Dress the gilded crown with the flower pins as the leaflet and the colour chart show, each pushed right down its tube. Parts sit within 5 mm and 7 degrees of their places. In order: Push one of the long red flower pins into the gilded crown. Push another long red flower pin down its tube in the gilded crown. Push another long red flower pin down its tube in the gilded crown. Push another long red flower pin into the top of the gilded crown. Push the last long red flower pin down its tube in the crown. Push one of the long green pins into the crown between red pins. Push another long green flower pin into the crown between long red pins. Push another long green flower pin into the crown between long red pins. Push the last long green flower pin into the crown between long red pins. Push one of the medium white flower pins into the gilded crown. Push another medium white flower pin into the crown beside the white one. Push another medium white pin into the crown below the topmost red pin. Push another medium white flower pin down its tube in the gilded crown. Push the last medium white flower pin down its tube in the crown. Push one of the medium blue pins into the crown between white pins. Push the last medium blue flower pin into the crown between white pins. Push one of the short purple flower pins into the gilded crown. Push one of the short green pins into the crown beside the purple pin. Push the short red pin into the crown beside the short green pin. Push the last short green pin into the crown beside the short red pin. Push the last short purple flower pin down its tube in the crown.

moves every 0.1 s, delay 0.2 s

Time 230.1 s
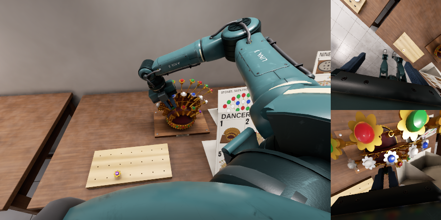C546 R511615367547588504587453510014e550533345 L399541286500600501581500559110e383506215 E464546

R503506500
hold
hold
hold
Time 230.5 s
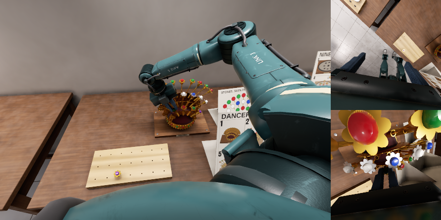C546 R512618368550587504586450510014e548535345 L399541286500600501581500559110e383506215 E464546

R501502500500500500510
R501502500500500500507
hold
hold
R500499500
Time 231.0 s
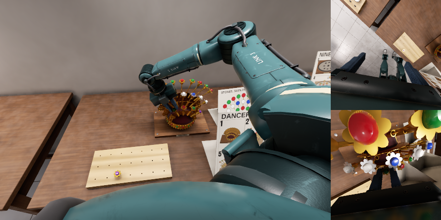C546 R512618368550587504586450510022e548535345 L399541286500600501581500558110e383506215 E464546

R498494499
R491491496
R483489489
R475493479500500502500
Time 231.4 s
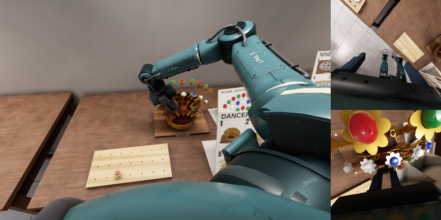C546 R512617367550587504586450510021e548535345 L399541286500600501581500559110e383506215 E464546

R468500470500500504500
R464506463499500506500
R463509460499500507500e479503499
R464510461499500509500e482504499
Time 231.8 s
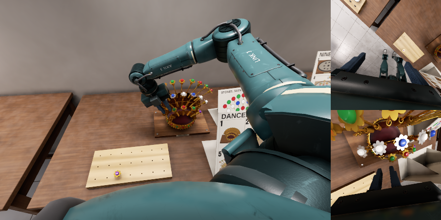C546 R502614359547588505588453510021e543534345 L399541286500600501581500559110e383506215 E464546

R464511460498499511500e486507499
R464513460498499514500e489509499
R464515460498500516500e491510499
R464516460498500516500e488510498
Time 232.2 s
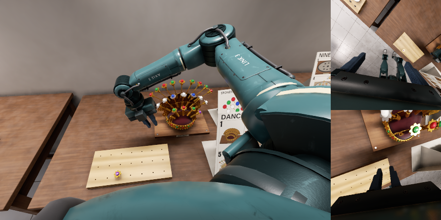C546 R486620342535594503593465511021e535537345 L399542286500600501581500558110e383506215 E464546

R466517461499500514500
R467518461499500511500
R467518461499499509500
R468518463499499508500
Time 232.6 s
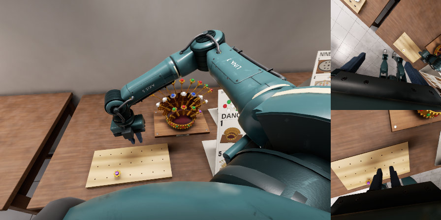C546 R471626326514599502598486512021e529540344 L399541286500600501581500559110e383506215 E464546

R471517466499500506500
R477515472499500504500
R483512481
R490508489500500501500
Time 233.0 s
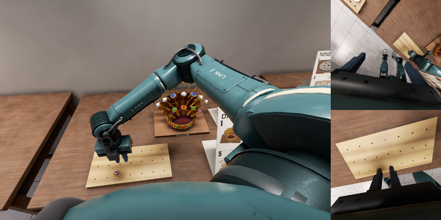C546 R457633310503600501599497513021e518548340 L399541286500600501581500559110e383506215 E464546

R495505494500500501500
hold
hold
hold
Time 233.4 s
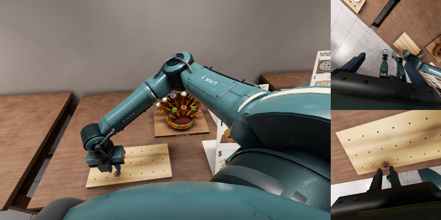C546 R452637304501600500599499514021e512551337 L399541286500600501581500558110e383506215 E464546

hold
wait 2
R500510501
R500519501
R500521500
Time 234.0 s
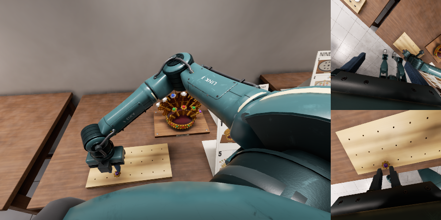C546 R452637304500600500599500514021e512551337 L399541286500600501581500559110e383506215 E464546

R500515500
R500510500
R500507500
R500504500
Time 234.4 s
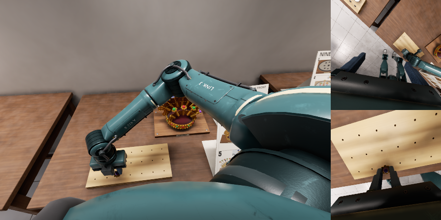C546 R452645304500600500599500514021e511556336 L399541286500600501581500559110e383506215 E464546

hold
hold
R500502500500500500479
hold
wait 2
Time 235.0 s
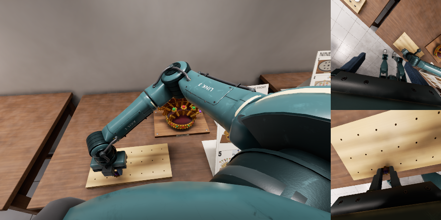C546 R452646304500600500599500514021e511557335 L399541286500600501581500559110e383506215 E464546

R501499500
R501493500
R501483501
R501472502
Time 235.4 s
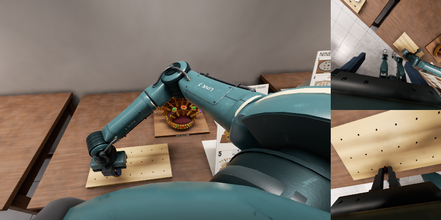C546 R452646304500600500599500514014e511557335 L399541286500600501581500559110e383506215 E464546

R507468512500500498500
R518471529501500493500
R526476541501500489500
R529479546501500486500
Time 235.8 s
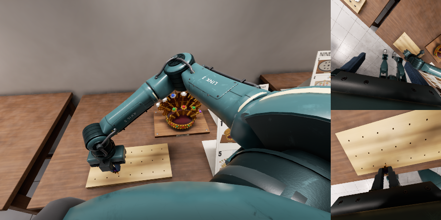C546 R453636306501600501599499514014e514550338 L399541286500600501581500559110e383506215 E464546

R529483543502500483500e505484503
R526486538503500481500e495486499
R522489533503500480500
R521492530503500480500
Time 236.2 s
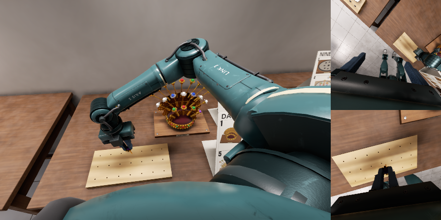C546 R465627324521598502597479513014e520543341 L399541286500600501581500558110e383506215 E464546

R521493529503500480500
R522494531503500480500
R526494535503500481500
R530494540503500482500
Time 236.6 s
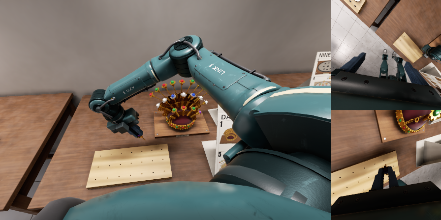C546 R475623337548588506587452511014e516542340 L399542286500600501581500559110e383506215 E464546

R532494543502500484500
R531494542502500487500
R527496534502500491500
R520498525501500494500
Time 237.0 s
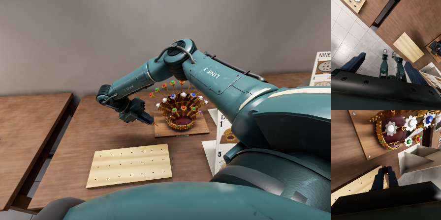C546 R487620354569572508571430508014e513544338 L399542286500600501581500559110e383506215 E464546

R513500515
R506500507
R503500503
hold
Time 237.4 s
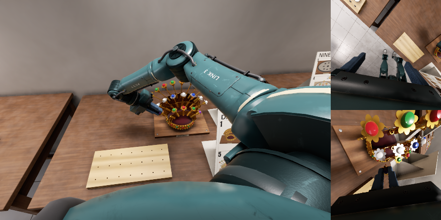C546 R496619365576565508564424507014e515545339 L399542286500600501581500559110e382506215 E464546

hold
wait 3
R501501501501500498500
R502502502501499497500
R504504501
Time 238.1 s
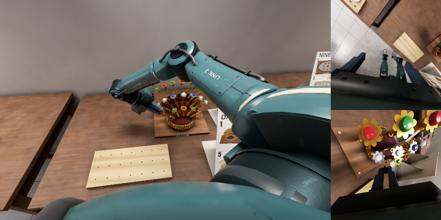C546 R496619365576565508564424507014e516545339 L399542286500600501581500559110e383506215 E464546

R506505500500500499500
R508508501500500498500
R509510501500500497500
R510510501501500496500
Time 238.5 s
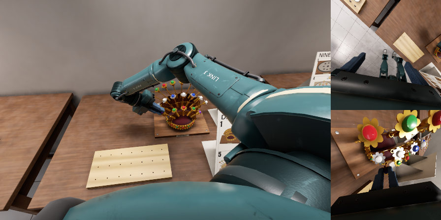C546 R498620366578562509562422507014e515546339 L399542286500600501581500559110e383506215 E464546

R509508501501500496500
R507506501
R505504501500500499500
hold
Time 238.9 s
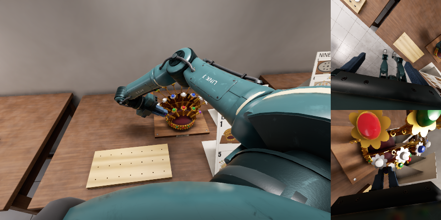C546 R502624366581558510558419506014e515550339 L399542286500600501581500558110e383506215 E464546

R502501500
hold
hold
R502501500500500500510
R502501500500500500507
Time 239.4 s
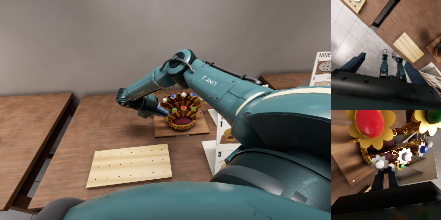C546 R503625367581557510557418506014e515550339 L399542286500600501581500559110e383506215 E464546

hold
hold
R499499500
R495496499
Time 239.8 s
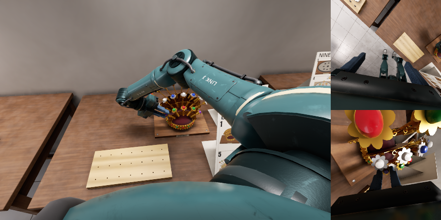C546 R503625367581558510557418506021e515550339 L399542286500600501581500559110e383506215 E464546

R490489498
R485480498499500503500
R485470498499500507500
R488460498499500511500
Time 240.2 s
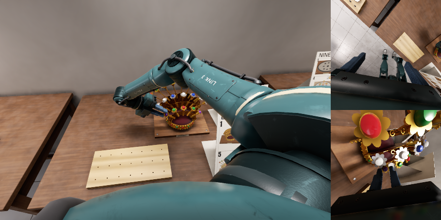C546 R500622366581558510557418506021e514549338 L399542286500600501581500559110e383506215 E464546

R490452498498501514500
R492450498498501515500e528460507
R494452499498500516500e531462504
R495452500498500517500
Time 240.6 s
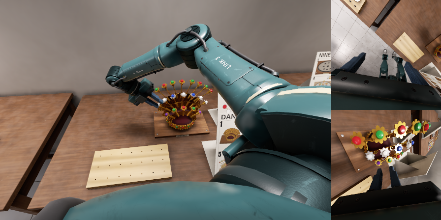C546 R495604365570571508571430508021e521536341 L399542286500600501581500559110e382506215 E464546

R496454500498501518500
R498458500498501518500
R501462499497500517500
R503464498497500517500
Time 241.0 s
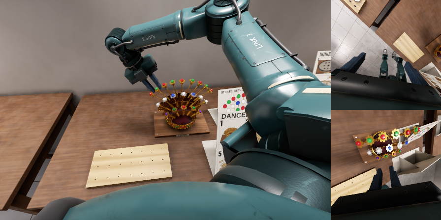C546 R493584365549587506586451509021e535521343 L399541286500600501581500558110e383506215 E464546

R506468497498500518500
R509472495498500518500
R513478493498500517500
R516484492498501515500
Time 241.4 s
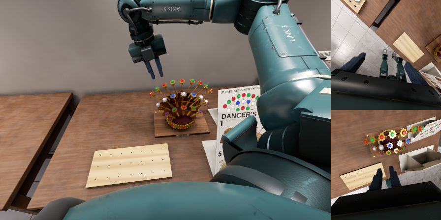C546 R495569364525597503596475511021e552515341 L399541286500600501581500559110e383506215 E464546

R515492492498501513500
R513499493498500509500
R509502494499500505500
R505503497
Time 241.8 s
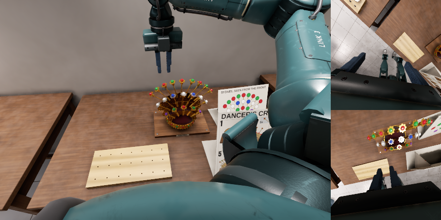C546 R501564360503600501599497511021e569517338 L399541286500600501581500558110e383506215 E464546

R502502499500500501500
hold
hold
hold
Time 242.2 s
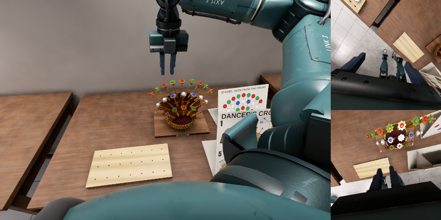C546 R503565359500600500599500511021e575520337 L399541286500600501581500559110e383506215 E464546

hold
hold
hold
hold
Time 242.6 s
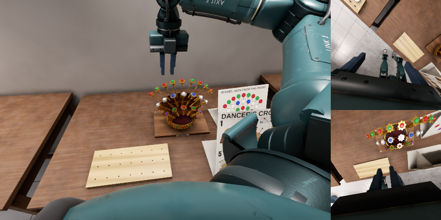C546 R503565359500600500599500511021e575520337 L399541286500600501581500559110e383506215 E464546

hold
hold
hold
hold
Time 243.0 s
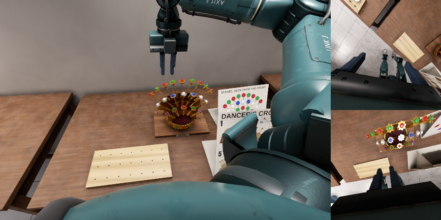C546 R503565359500600500599500511021e575520337 L399541286500600501581500559110e383506215 E464546

done
